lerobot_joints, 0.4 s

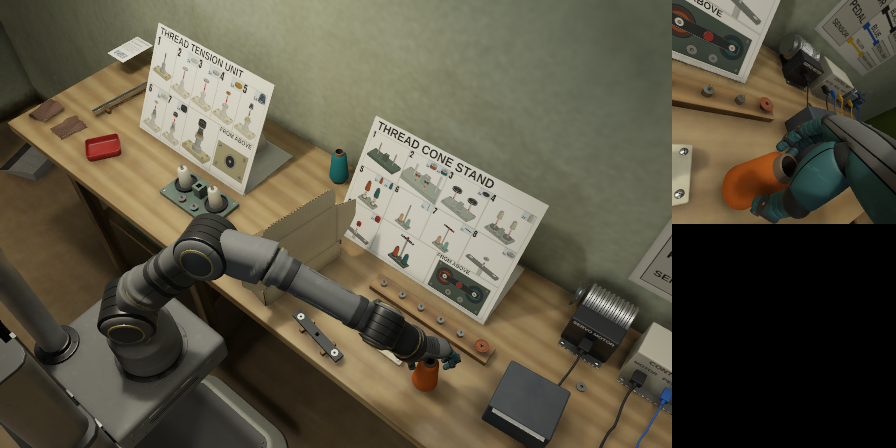R joints 46 36 -23 81 41 35 -43, 364 -481 83, 0 0 -100, 71 -71 0, 52, tips 12 7 105, 20 71 106, 6 71 105. Torso joints 470. Base. Camera -126 -649 1108, 49 40 -78, 63 -77 0
{"j1.pos": 45.7, "j2.pos": 35.7, "j3.pos": -23.0, "j4.pos": 80.6, "j5.pos": 40.7, "j6.pos": 35.2, "j7.pos": -42.9, "grip.pos": 64, "thumb_x.pos": 12.3, "thumb_y.pos": 6.9, "thumb_z.pos": 104.6, "index_x.pos": 19.9, "index_y.pos": 71.3, "index_z.pos": 105.8, "middle_x.pos": 5.5, "middle_y.pos": 71.0, "middle_z.pos": 105.3, "t1.pos": 469.6, "forward.pos": 0.0, "left.pos": 0.0, "turn_left.pos": 0.0}

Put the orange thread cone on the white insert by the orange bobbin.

{"j1.pos": 45.8, "j2.pos": 35.8, "j3.pos": -22.8, "j4.pos": 80.9, "j5.pos": 40.9, "j6.pos": 34.8, "j7.pos": -43.2, "grip.pos": 47, "thumb_x.pos": 13.0, "thumb_y.pos": 14.3, "thumb_z.pos": 104.6, "index_x.pos": 19.9, "index_y.pos": 65.1, "index_z.pos": 105.8, "middle_x.pos": 5.5, "middle_y.pos": 62.4, "middle_z.pos": 105.3, "t1.pos": 469.6, "forward.pos": 0.0, "left.pos": 0.1, "turn_left.pos": 0.0}
